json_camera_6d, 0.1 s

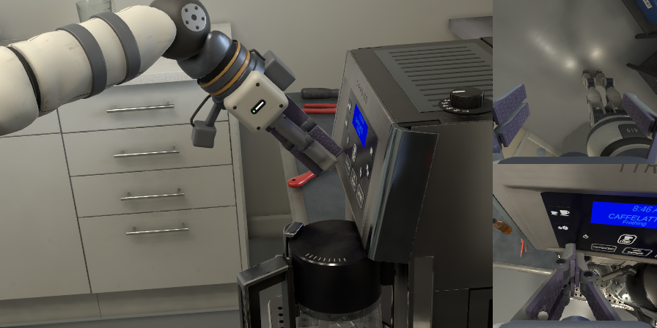R 88 -9 840, 69 58 43, 18 45 -88, 0. L -433 -21 958, 8 92 39, 72 22 -66, 120. Camera 607, -7 -92 -39
{"right": {"position": [0.088, -0.009, 0.840], "rotation": [0.699, -0.684, -0.209, 0.175, 0.447, -0.877], "gripper": 0.000}, "left": {"position": [-0.433, -0.021, 0.958], "rotation": [0.689, -0.333, 0.644, 0.721, 0.220, -0.657], "gripper": 0.120}}

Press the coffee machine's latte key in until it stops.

{"right": {"position": [0.084, -0.009, 0.839], "rotation": [0.696, -0.686, -0.211, 0.176, 0.448, -0.877], "gripper": 0.000}, "left": {"position": [-0.430, -0.021, 0.959], "rotation": [0.689, -0.331, 0.644, 0.721, 0.222, -0.657], "gripper": 0.120}}
